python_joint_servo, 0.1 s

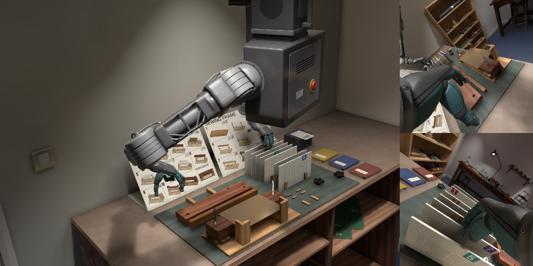R joints 43 65 -86 87 99 -88 -147, 276 -406 145, -13 3 -99, -95 26 13, 0, tips 15 39 124, 24 53 125, 6 54 125, -10 40 65. L joints 44 60 -76 99 103 -69 -99, 362 244 201, 0 0 -100, 59 81 0, 86, tips 15 4 124, 24 -97 125, 6 -97 125, -10 -40 66. Torso joints 756. Base. Camera -661 1316 1059, 57 -72 -39, -80 -60 -6
right.servo_j([0.758, 1.131, -1.498, 1.516, 1.721, -1.527, -2.562])
right.gripper.move(0.000)
right.move_thumb(0.015, 0.039, 0.124)
right.move_index(0.024, 0.053, 0.125)
right.move_middle(0.006, 0.054, 0.125)
right.move_ring(-0.010, 0.040, 0.065)
left.servo_j([0.768, 1.044, -1.323, 1.729, 1.792, -1.210, -1.734])
left.gripper.move(0.086)
left.move_thumb(0.015, 0.004, 0.124)
left.move_index(0.024, -0.097, 0.125)
left.move_middle(0.006, -0.097, 0.125)
left.move_ring(-0.010, -0.040, 0.066)
torso.move(0.756)
base.move(0.000, 0.000, 0.000)

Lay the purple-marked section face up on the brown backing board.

right.servo_j([0.759, 1.132, -1.497, 1.519, 1.722, -1.529, -2.561])
right.move_thumb(0.017, 0.054, 0.118)
right.move_index(0.022, 0.046, 0.122)
right.move_middle(0.005, 0.047, 0.121)
right.move_ring(-0.010, 0.040, 0.062)
left.move_ring(-0.010, -0.040, 0.067)
